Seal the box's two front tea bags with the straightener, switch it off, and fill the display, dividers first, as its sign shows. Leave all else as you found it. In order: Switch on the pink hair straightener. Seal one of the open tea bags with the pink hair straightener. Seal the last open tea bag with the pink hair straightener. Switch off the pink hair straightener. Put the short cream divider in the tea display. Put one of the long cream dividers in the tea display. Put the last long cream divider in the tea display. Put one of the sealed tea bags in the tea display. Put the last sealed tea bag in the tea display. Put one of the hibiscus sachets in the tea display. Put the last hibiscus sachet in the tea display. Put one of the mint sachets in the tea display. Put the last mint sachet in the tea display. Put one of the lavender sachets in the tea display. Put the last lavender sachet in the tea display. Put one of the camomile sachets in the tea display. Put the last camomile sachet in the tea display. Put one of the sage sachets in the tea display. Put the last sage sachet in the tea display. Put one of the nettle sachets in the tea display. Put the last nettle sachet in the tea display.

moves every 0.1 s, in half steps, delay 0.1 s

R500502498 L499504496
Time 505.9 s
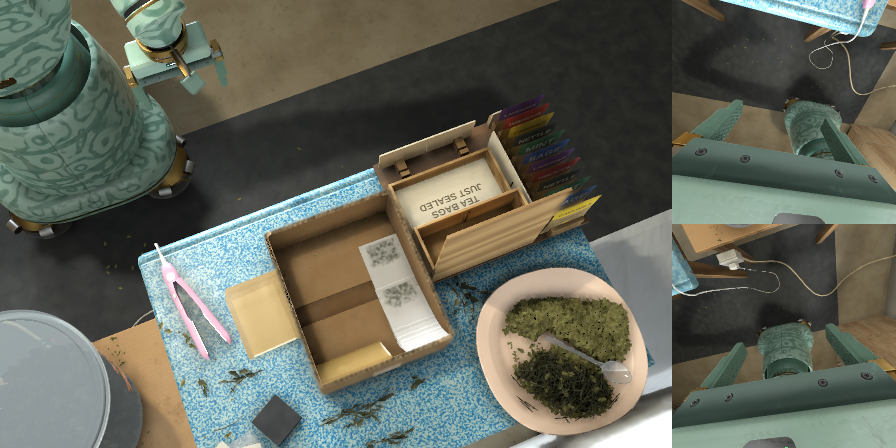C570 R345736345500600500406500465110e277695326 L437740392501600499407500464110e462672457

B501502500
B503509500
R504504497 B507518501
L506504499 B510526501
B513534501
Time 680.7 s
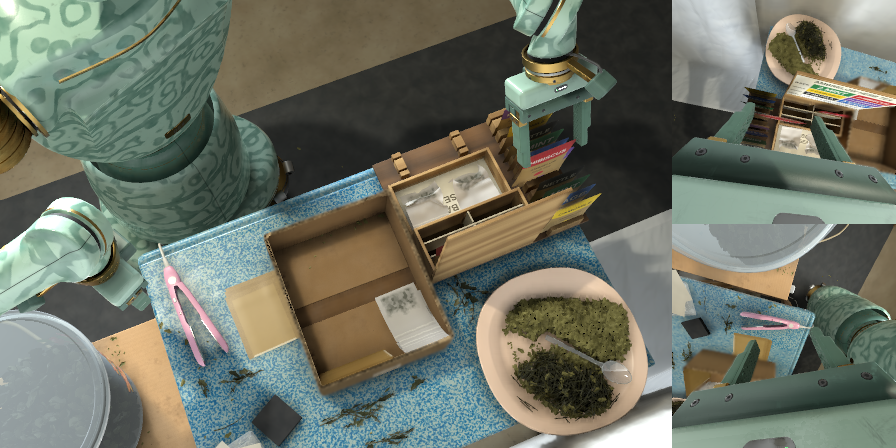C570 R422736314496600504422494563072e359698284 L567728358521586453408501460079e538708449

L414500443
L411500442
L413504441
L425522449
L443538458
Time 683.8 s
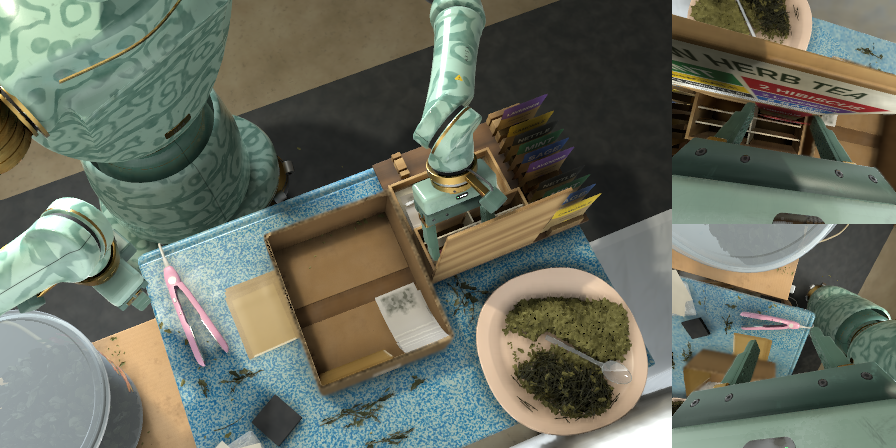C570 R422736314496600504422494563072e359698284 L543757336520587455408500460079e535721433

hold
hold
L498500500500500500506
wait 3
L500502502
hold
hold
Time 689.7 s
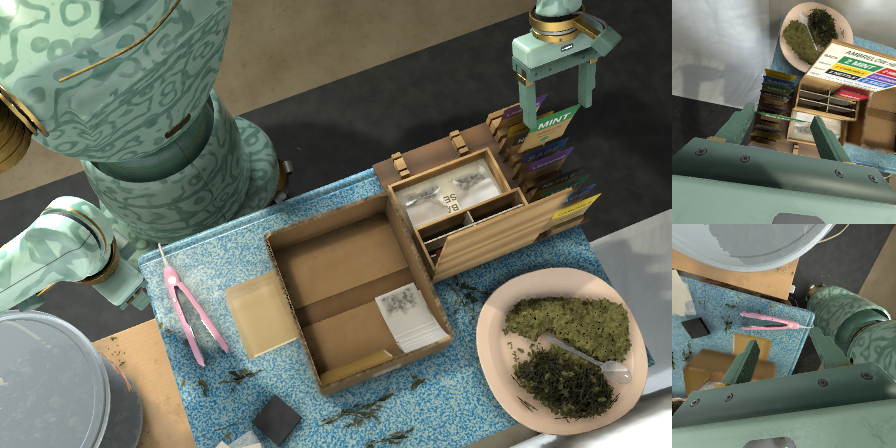C570 R422736314496600504422495563072e359698284 L574728373520586453408500461079e537708459

L461498406500500500500
L462502408
L468520421500500500500
L476540437
L488556461500500500500
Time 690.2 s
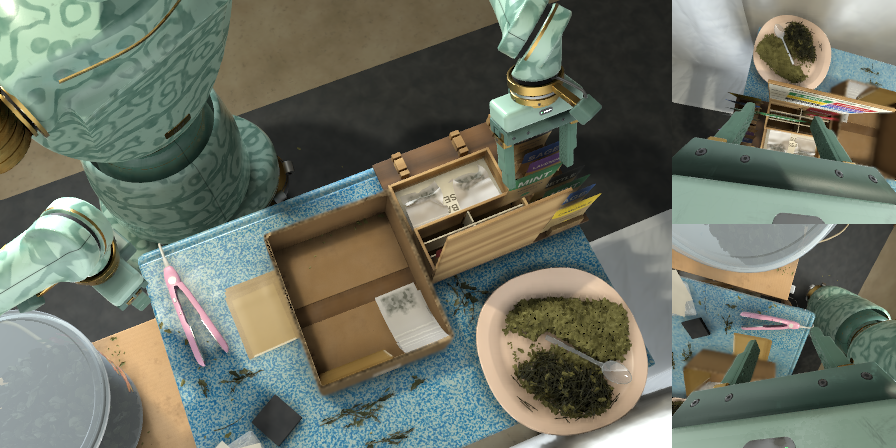C570 R422736314496600504422495563072e359698284 L565730350520587454408500461079e538709440

L497558482
L499540496
hold
hold
L500500502
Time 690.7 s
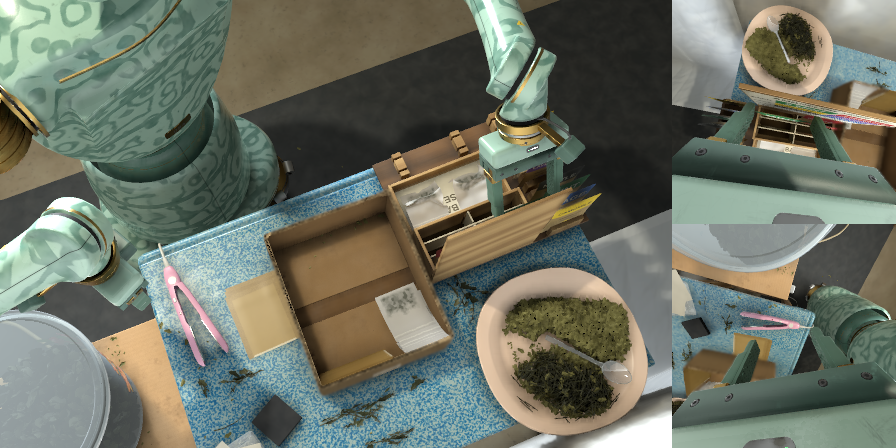C570 R422736314496600504422495563072e359698284 L564740346520587454408500461079e537713439

hold
hold
hold
L502508500502500502500
L504518497
L502532498502500502500
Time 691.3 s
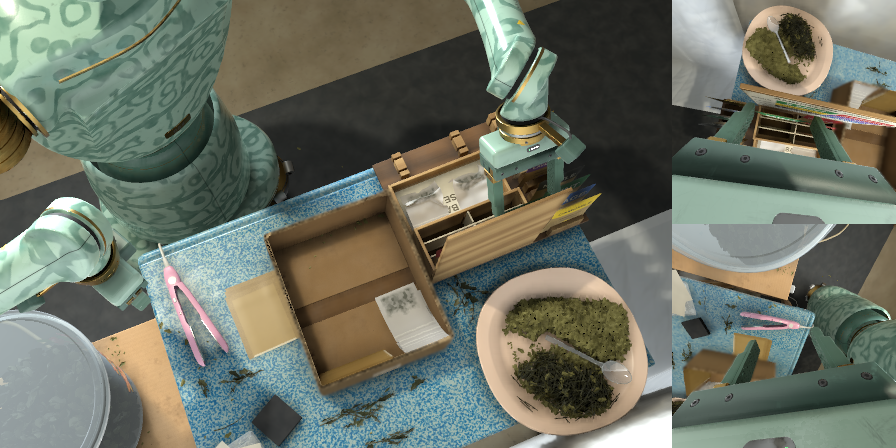C570 R422736314496600504422495563072e359698284 L565740346520587455408500461079e537713438

L502542498502500502500
L500554500502500502500
L500562500502500502500
L500554500502498502500
L500540500502500502506
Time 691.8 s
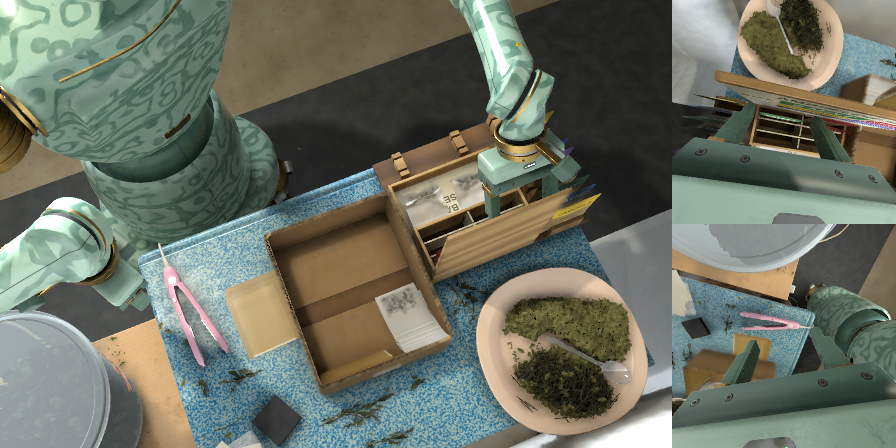C570 R422736314496600504422495563072e359698284 L565752346518588457408500461079e537718438

L498520500
hold
hold
hold
hold
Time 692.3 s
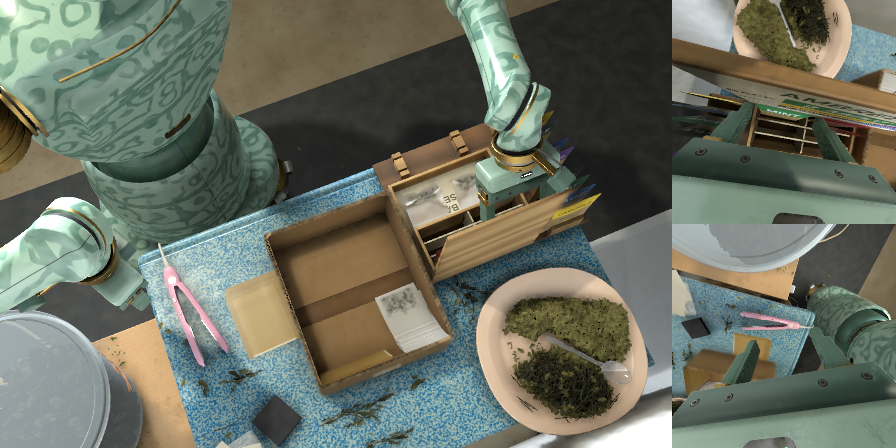C570 R422736314496600504422495563072e359698284 L565757345518589458408499461085e536720438

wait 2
L511478516
L527458533498500498504
L548468548495500497500
L563494553495500497500
L572508555495498497500
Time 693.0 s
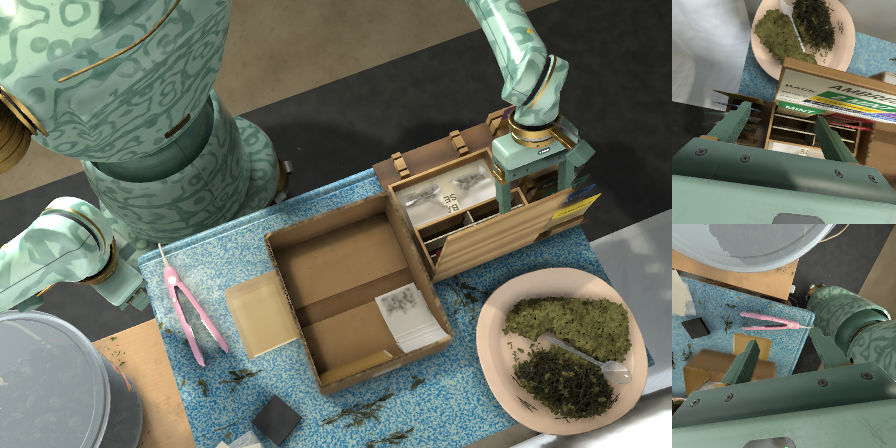C570 R422736314496600504422495563072e359698284 L573751353519588456408500461089e537718442

L569508552495498497500
L550504539495500497500
L529504525
L512504512
hold
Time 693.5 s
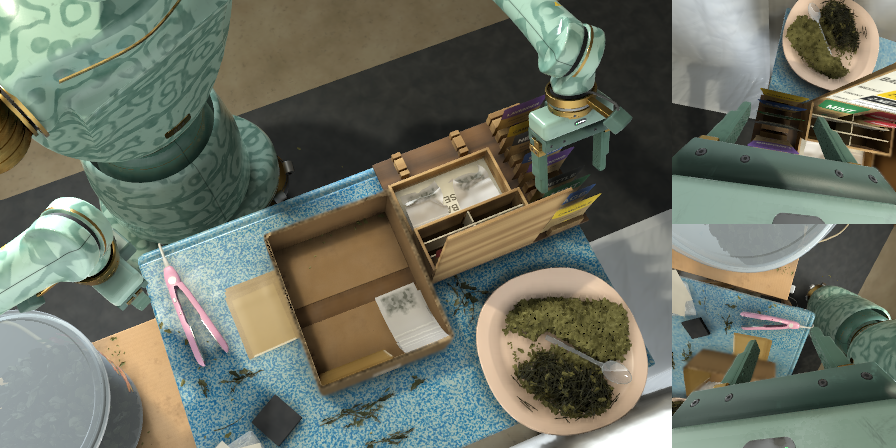C570 R422736314496600504422495563072e359698284 L586753363520586453408500461089e537720449

hold
hold
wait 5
L500516498
L499530494e500504498
L501532494
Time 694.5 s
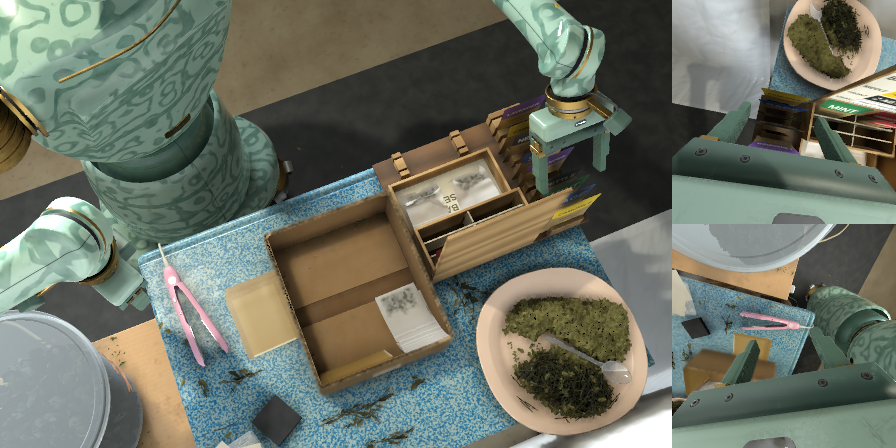C570 R422736314496600504422495563072e359698284 L586756362520586453408500461089e537720449

L502522498
L500514500
hold
hold
L498500500498500500497
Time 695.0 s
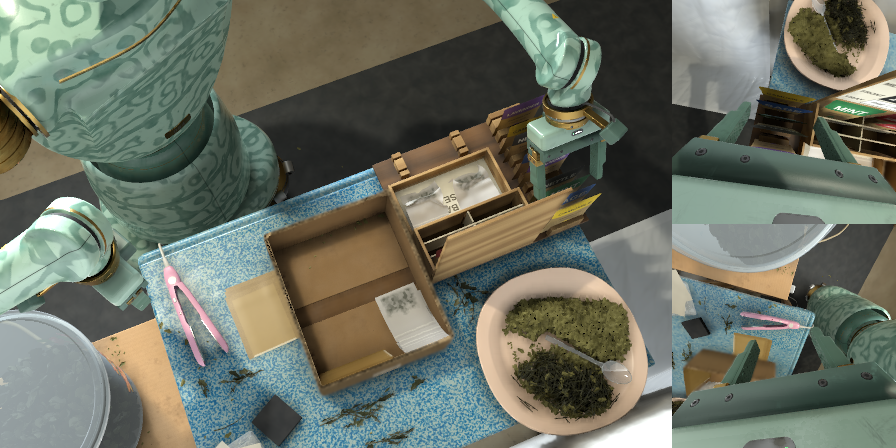C570 R422736314496600504422495563072e359698284 L586759362521586453408500460089e537721449

hold
L500502500500500500497
L500502500
L498500500500500500497
L498500502
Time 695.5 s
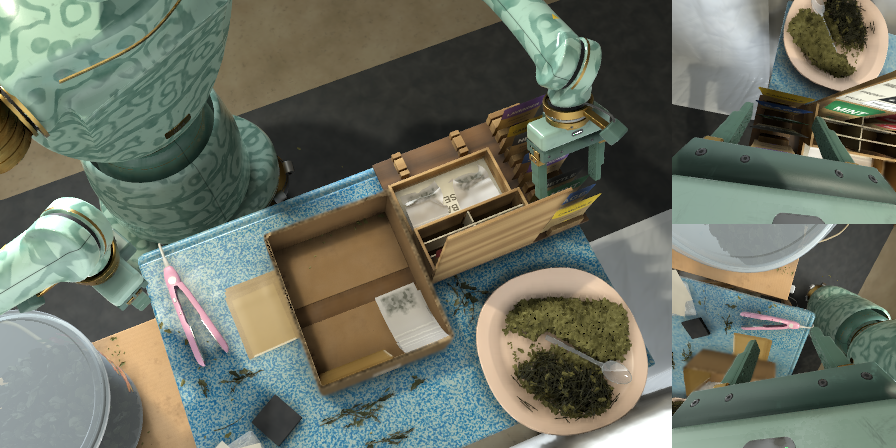C570 R422736314496600504422494563072e359698284 L586759362520586453408500460080e537721449

L500500502500500500497
hold
hold
hold
L498480500
L498456500
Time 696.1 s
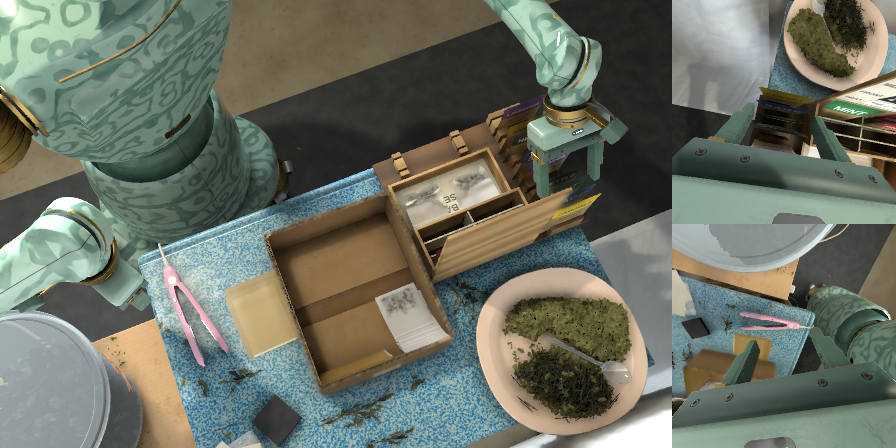C570 R422736314496600504422494563072e359698284 L586758362520586453408500460079e537721449

L500428500
L500410498
L500400498
L495404497
L470430483
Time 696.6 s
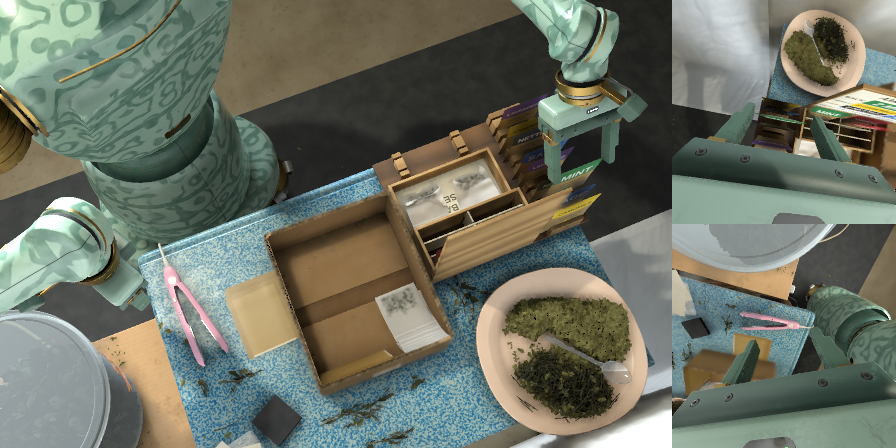C570 R422736314496600504422495563072e359698284 L586736361520586453408500460079e538711445

L443458466
L424482454
L417498451
L426522455
L444542464500502502500
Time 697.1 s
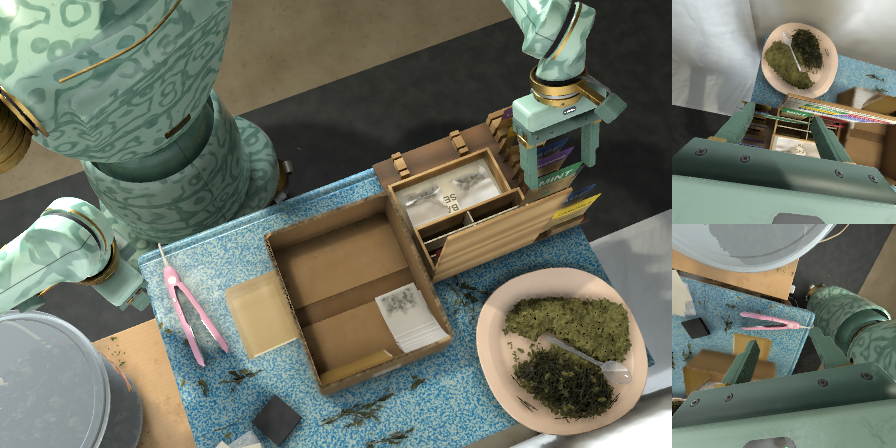C570 R422736314496600504422494563072e359698284 L570729351521586453408500460079e538709441

L469558476500502502500
L491560487
L500538498
hold
hold
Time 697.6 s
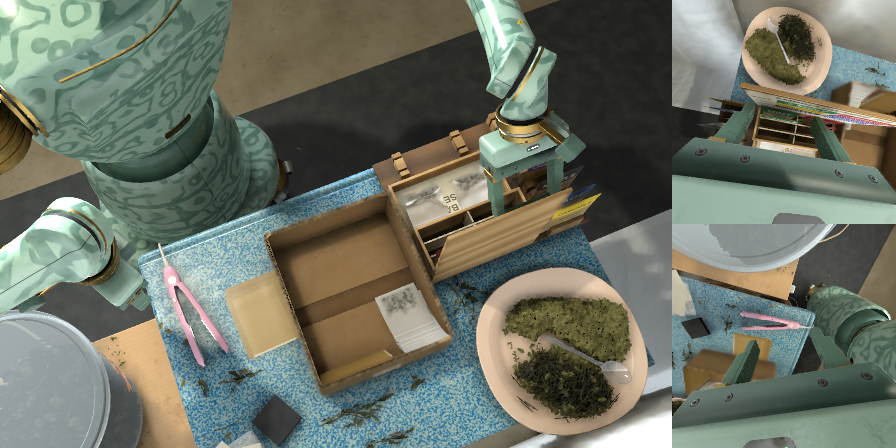C570 R422736314496600504422494563072e359698284 L565740346520586453408500461079e537714440

L500500500
hold
hold
hold
L500508498502500500500
L503520495502500502500
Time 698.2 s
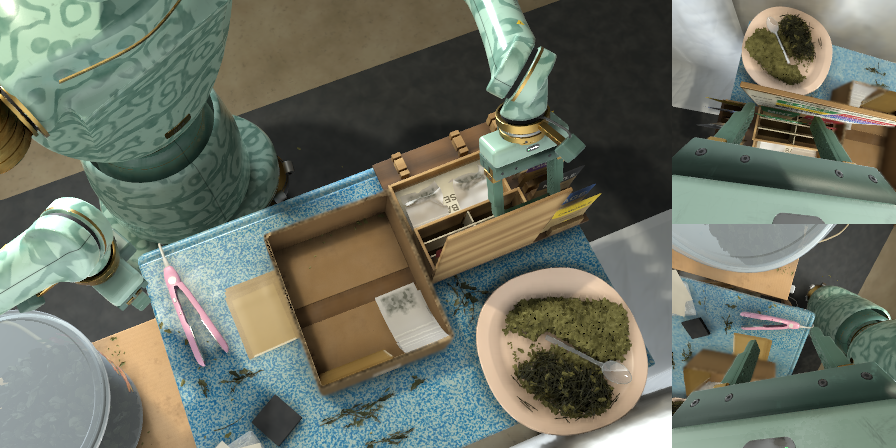C570 R422736314496600504422495563072e359698284 L565740346520586453408500461079e537714440

L503538495502500502500
L500552498
L498548500498500498500
L498534500493500497500
L498536500500500500500e497512507
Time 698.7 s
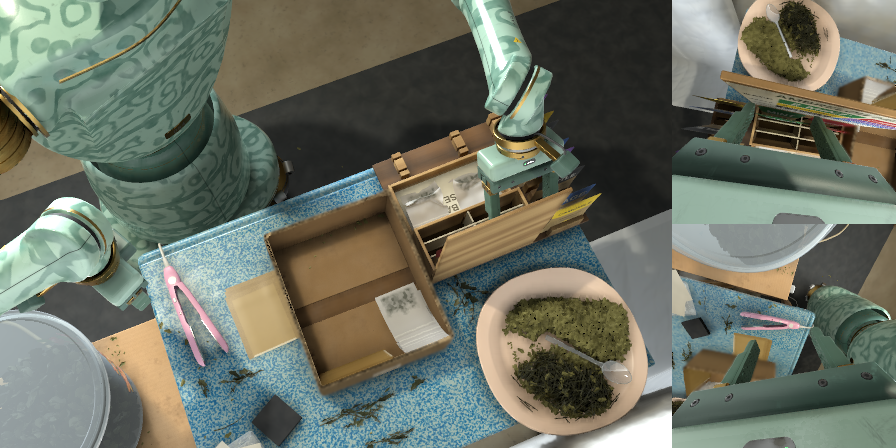C570 R422736314496600504422494563072e359698284 L565751345520586453408500461079e537719440

L498544502507500503500e497506494
L500532502507500503500
hold
L498504500
hold
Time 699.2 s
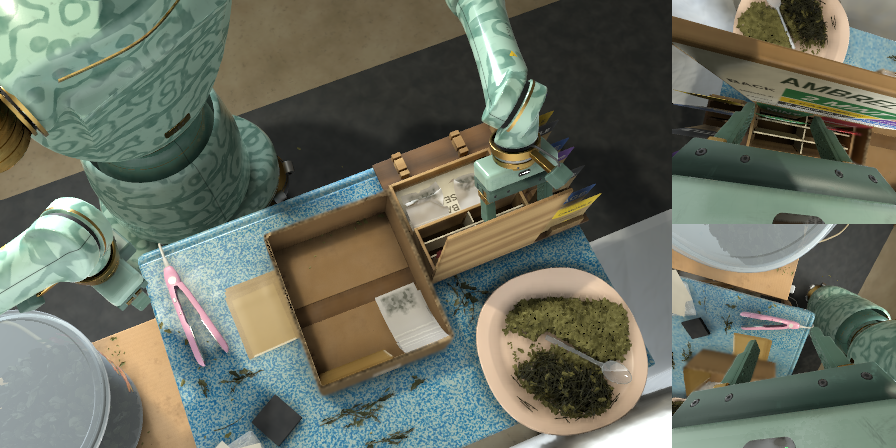C570 R422736314496600504422495563072e359698284 L565757346519588455408500461079e536720439

hold
hold
L498502500500500500506
hold
L500502500
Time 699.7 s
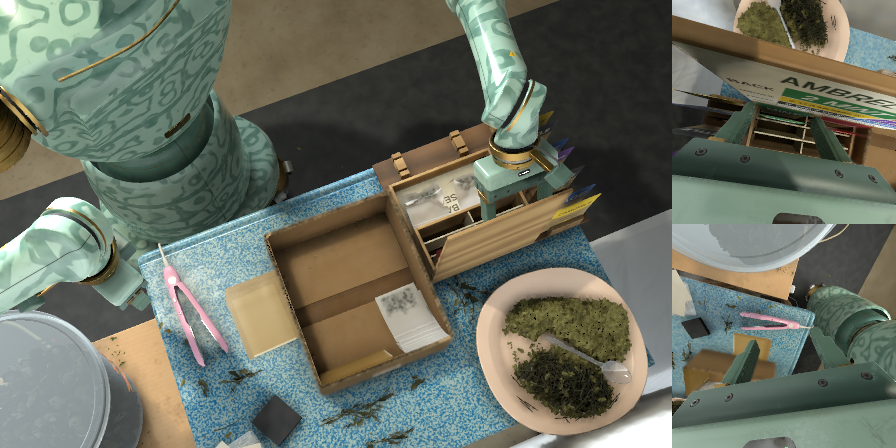C570 R422736314496600504422494563072e359698284 L565757346519588455408500461085e536720439

hold
L501488516
L503464544
L506460574498500498504
L510480596
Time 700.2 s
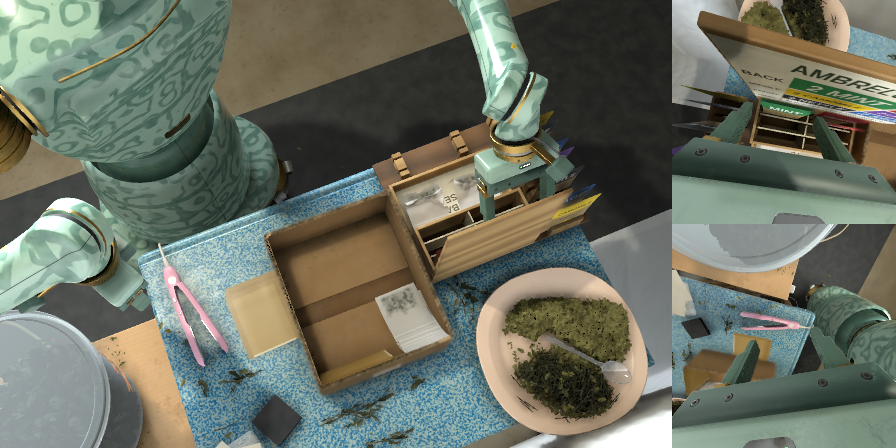C570 R422736314496600504422494563072e359698284 L566752351519587455408500461085e537718448

L515500609498500500500
L516504613498500500500
L514506613498500498500
L514506613
L515506607
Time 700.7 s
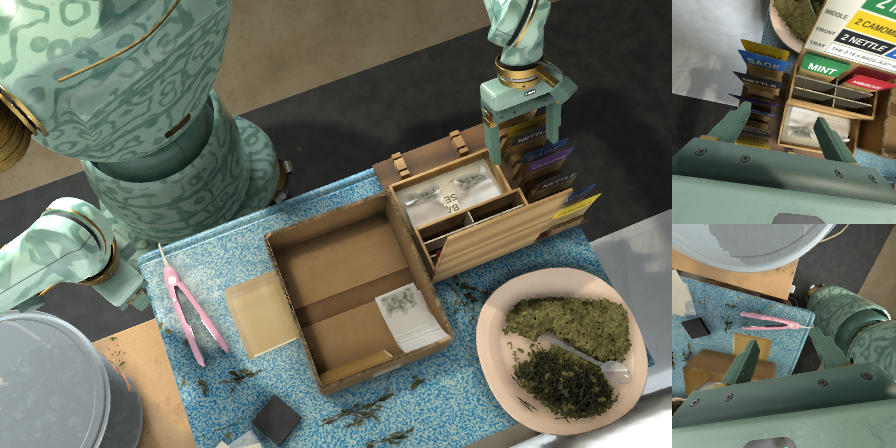C570 R422736314496600504422494563072e359698284 L569752380521586453408500460089e532716476

L514504595498500500500
L510504571
L506504544500500498500
L502502520
L501502506500500500500
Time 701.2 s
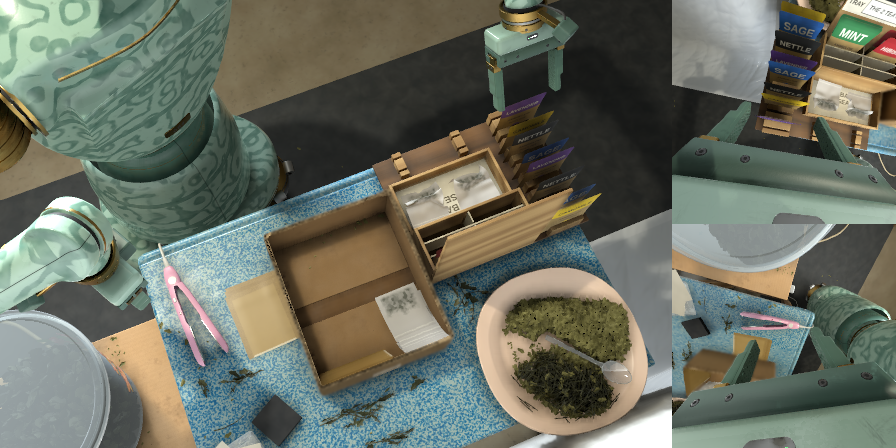C570 R422736314496600504422495563072e359698284 L572752398521585452408500461089e526713488

hold
hold
hold
L498500500
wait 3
L500516500
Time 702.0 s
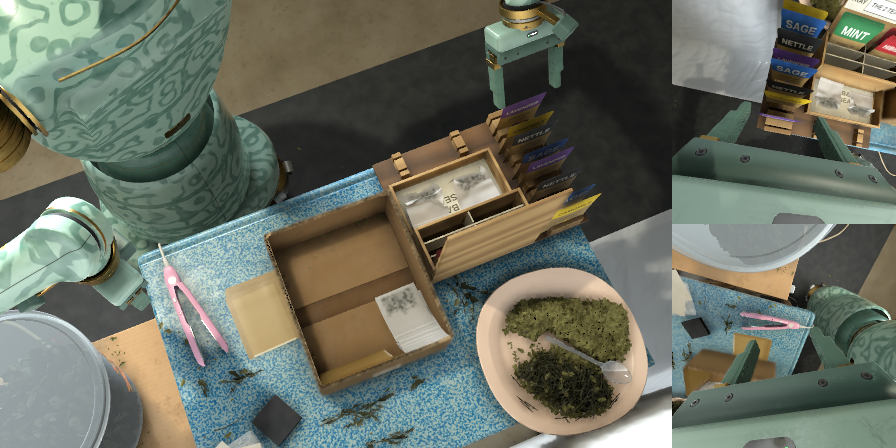C570 R422736314496600504422495563072e359698284 L572752399521585452408500461089e526713489

L500532500
L500534500
L500524500
L500514502
hold
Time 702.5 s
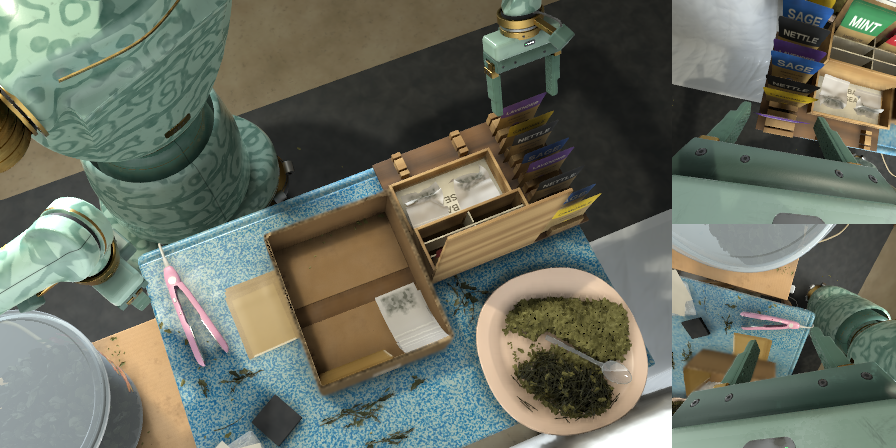C570 R422736314496600504422495563072e359698284 L572758399521585452408500461089e526714489

hold
L498500500500500500497
hold
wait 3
L500502500500500500497
hold
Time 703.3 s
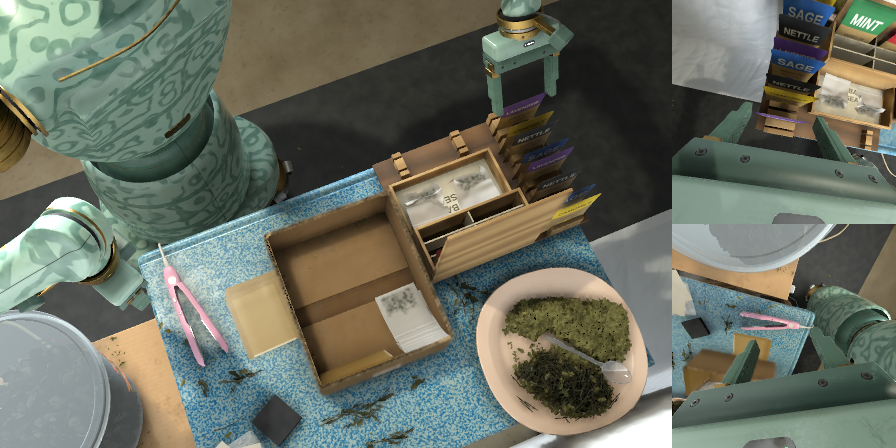C570 R422736314496600504422495563072e359698284 L572758399521585452408500461086e526714489

L498502500500500500497
hold
L498500502500500500497
hold
L500502500
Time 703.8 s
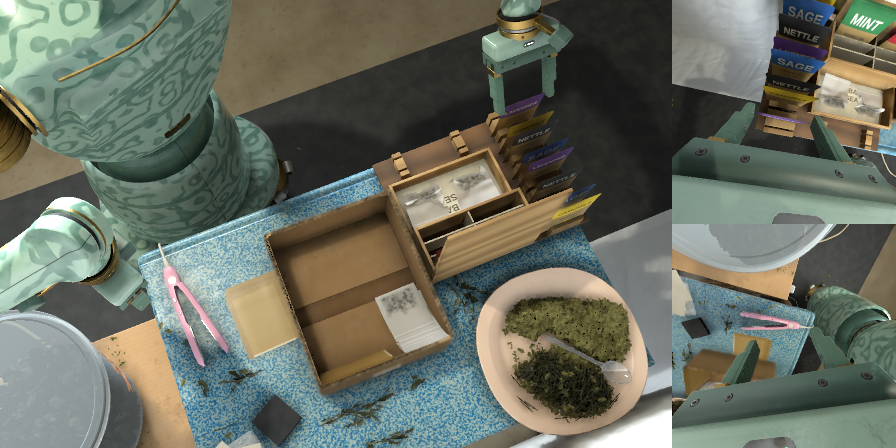C570 R422736314496600504422495563072e359698284 L572758399521585452408500461079e526714489

L500502500
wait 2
L500478500
L500450500
L498422500
L498404498
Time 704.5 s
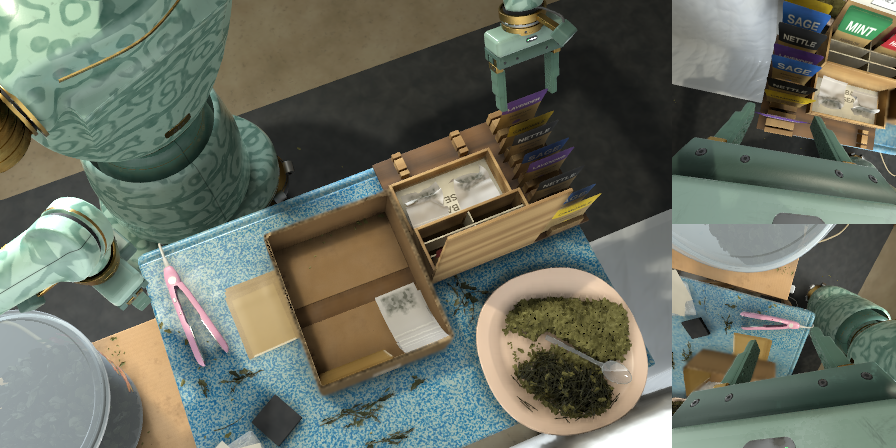C570 R422736314496600504422494563072e359698284 L573753399521585452408500461079e526713489

L499394496
L494400491
L478434459e523486459
L461472426502500500500e529492439
L451494406
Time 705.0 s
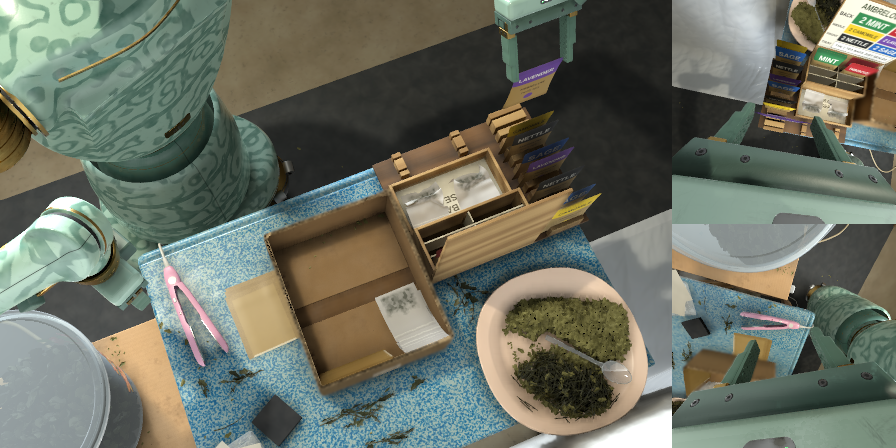C570 R422736314496600504422495563072e359698284 L569729393521585452408500460079e531709479

L447500404
L447500406500502500500
L447500404
L449500404
L449502404500500500500
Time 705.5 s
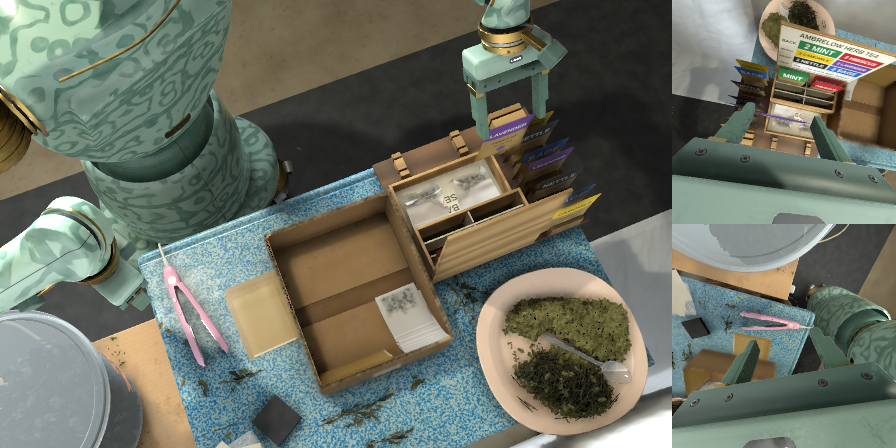C570 R422736314496600504422495563072e359698284 L557728370520586453408501461079e537709462

L449500406
L450502408
L453518417500500502500
L460536432
L478556461
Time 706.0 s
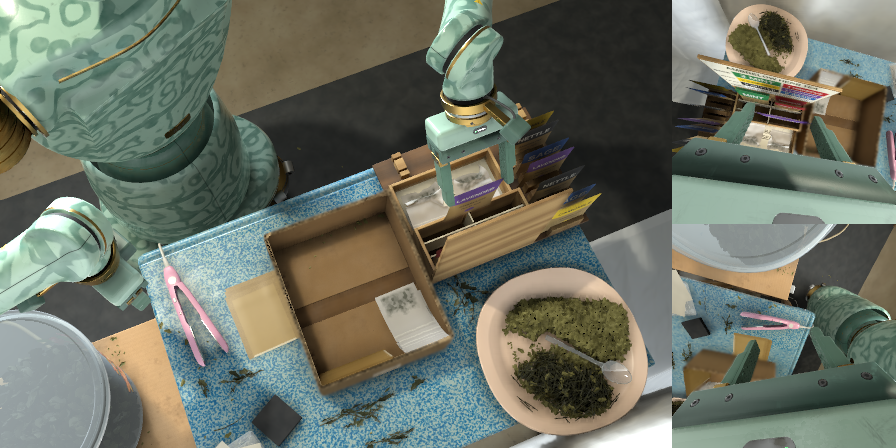C570 R422736314496600504422495563072e359698284 L543730343520587454408500461079e537709435

L491562487
L498544500
hold
hold
hold
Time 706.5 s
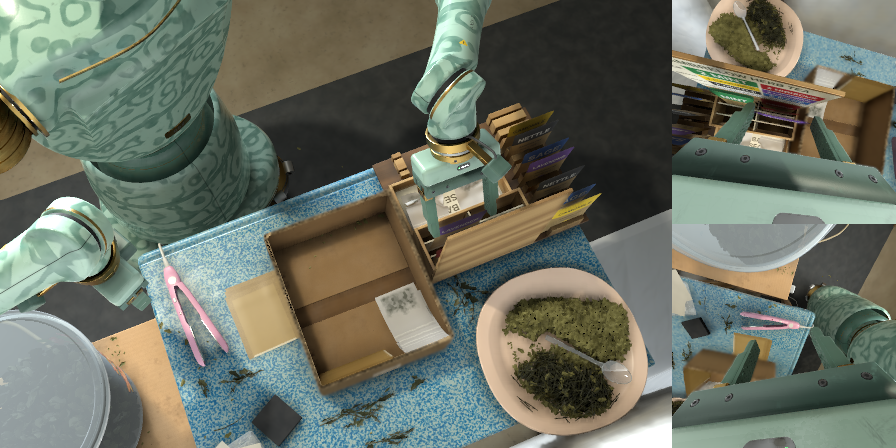C570 R422736314496600504422495563072e359698284 L541740339520586454408500461079e537713434

hold
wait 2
L501514504502500502500
L501530506506500501500
L501554504506500501500
L500568500504500501500
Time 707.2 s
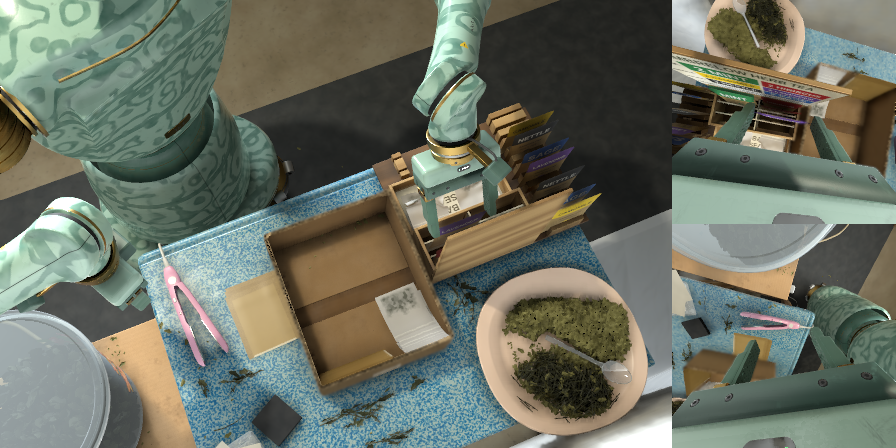C570 R422736314496600504422495563072e359698284 L542744340519588456408501461079e536716434

L500566498
L500550500500500502506
L498528500
L498510502500500500500
hold
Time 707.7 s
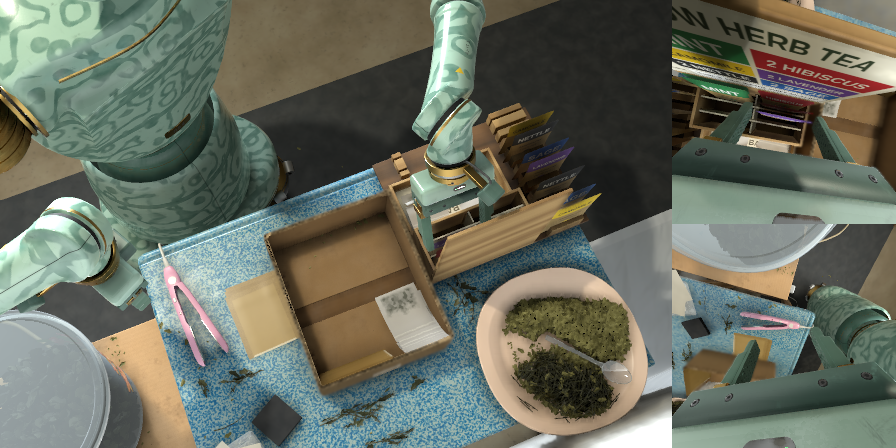C570 R422736314496600504422495563072e359698284 L542757340518589457408500461085e536721435

hold
L500502500
hold
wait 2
L516476521
L537456542498500498504
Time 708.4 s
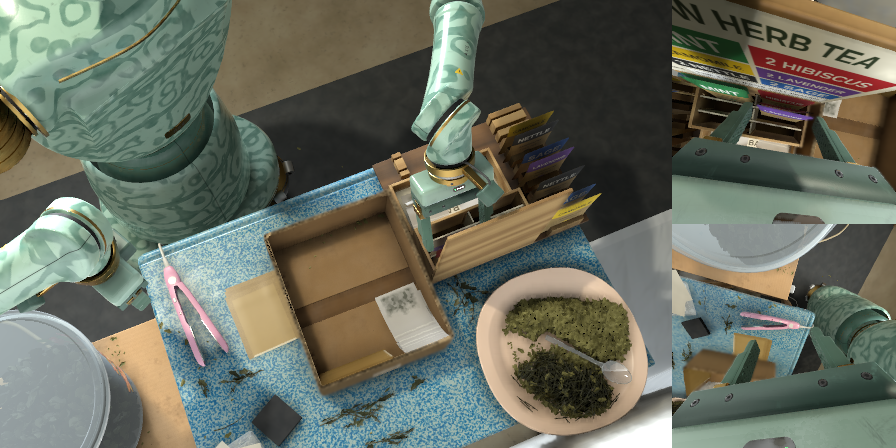C570 R422736314496600504422494563072e359698284 L543755341518589458408500461085e536721436

L559466560
L574492567498500498500
L583506571498500498500
L583506571496500499500
L583504571496498499500
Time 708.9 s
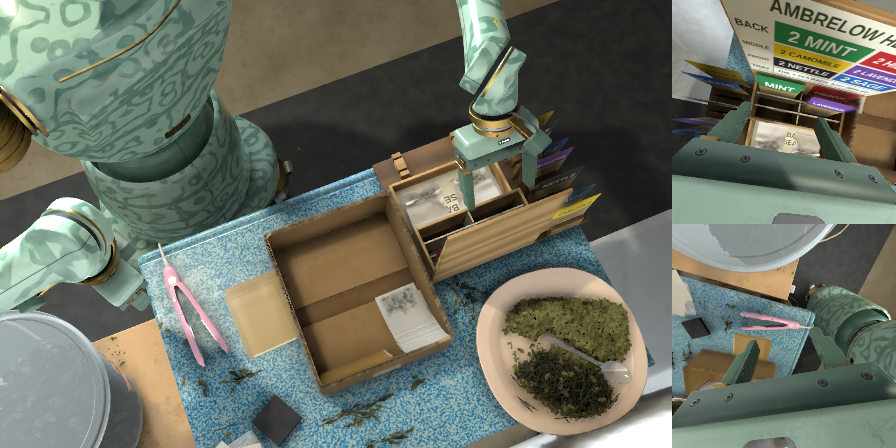C570 R422736314496600504422494563072e359698284 L562751359519587455408500461089e537719453

L581504570
L576506565498500498500
L566504554497500496500
L542502537
L520502519
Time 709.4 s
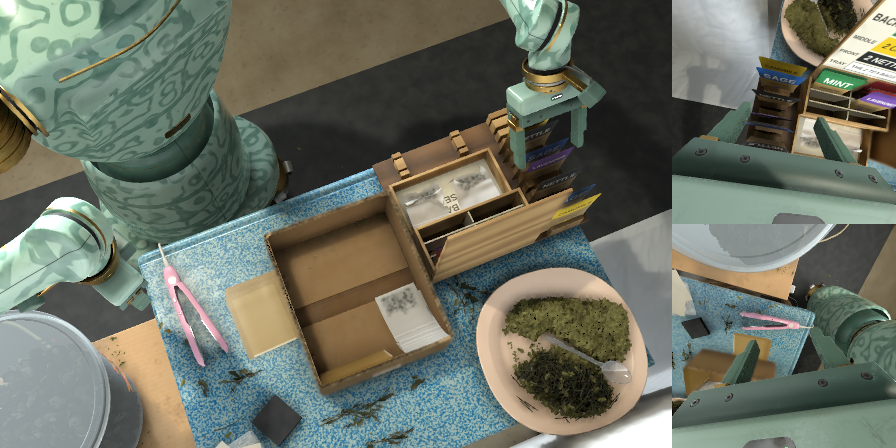C570 R422736314496600504422495563072e359698284 L580752374520586453408500461089e535720463

L507502507
hold
hold
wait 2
L500516498498500500500
L501530496
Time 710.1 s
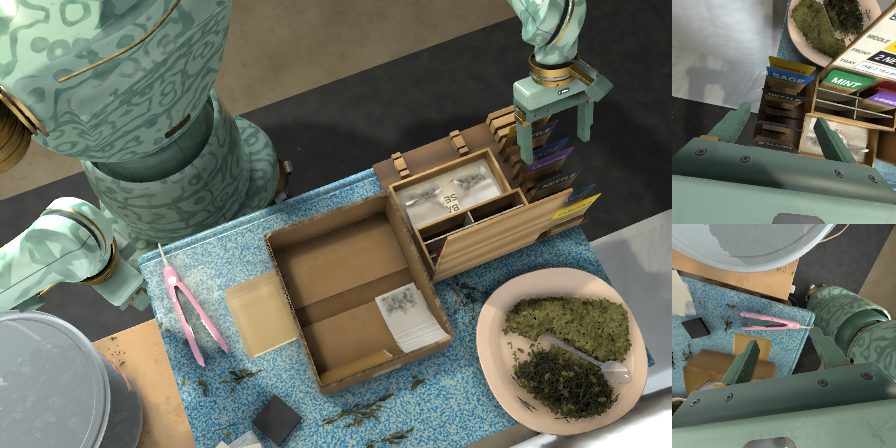C570 R422736314496600504422495563072e359698284 L581752375521586453408501461089e535720463

L501532496
L501524496
L500514498
hold
hold
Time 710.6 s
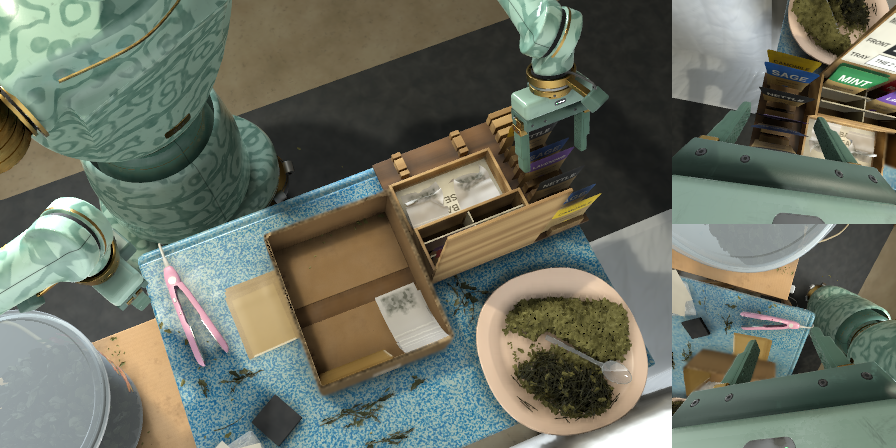C570 R422736314496600504422495563072e359698284 L581758374520586453408500461089e535722463

L500500500500500500497
hold
L498502500500500500497
hold
L498500500500500498497
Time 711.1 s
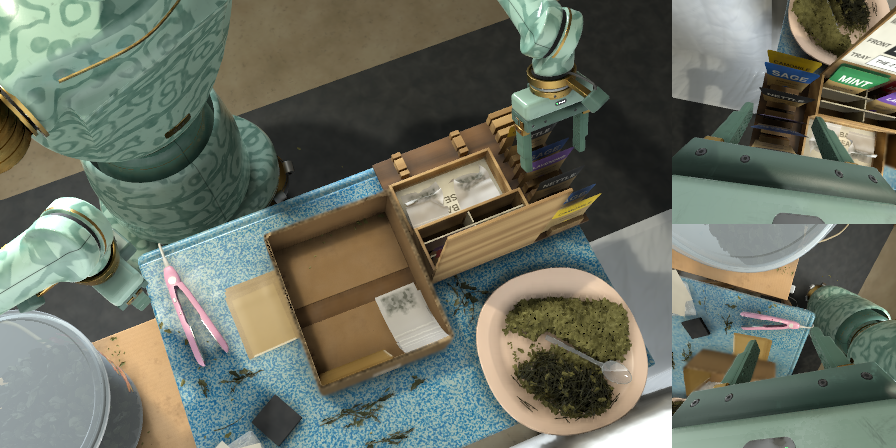C570 R422736314496600504422495563072e359698284 L581759374520586453408500461083e535722463

L500500500
L500502502500500500497
hold
hold
hold
